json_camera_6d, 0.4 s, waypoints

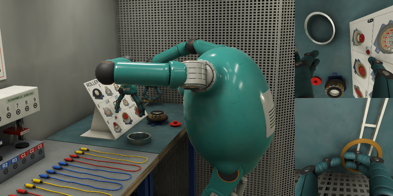R 30 16 2239, 3 97 26, -97 -3 22, 5, tips 0 -13 129, 12 8 132, -12 10 130. L -86 65 1705, 3 97 23, -87 -9 48, 123, tips 0 71 146, 12 -69 147, -12 -70 146. Base. Camera 577, -3 -97 -24
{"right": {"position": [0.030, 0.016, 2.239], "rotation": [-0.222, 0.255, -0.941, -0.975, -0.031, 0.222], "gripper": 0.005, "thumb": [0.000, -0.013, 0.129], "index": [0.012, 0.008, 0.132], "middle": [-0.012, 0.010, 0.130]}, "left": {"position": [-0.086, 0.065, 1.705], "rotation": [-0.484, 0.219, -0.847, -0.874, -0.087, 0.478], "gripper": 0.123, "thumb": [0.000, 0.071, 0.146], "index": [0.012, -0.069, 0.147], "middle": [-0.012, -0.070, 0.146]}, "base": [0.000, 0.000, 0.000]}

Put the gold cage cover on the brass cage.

{"right": {"position": [0.051, 0.008, 2.122], "rotation": [0.241, 0.238, -0.941, -0.970, 0.080, -0.229], "gripper": 0.000, "thumb": [0.000, -0.005, 0.124], "index": [0.012, -0.002, 0.125], "middle": [-0.012, 0.005, 0.127]}, "left": {"position": [-0.086, 0.066, 1.705], "rotation": [-0.484, 0.218, -0.847, -0.874, -0.086, 0.478], "gripper": 0.124, "thumb": [0.000, 0.071, 0.146], "index": [0.012, -0.070, 0.147], "middle": [-0.012, -0.070, 0.147]}, "base": [0.000, 0.000, 0.000]}
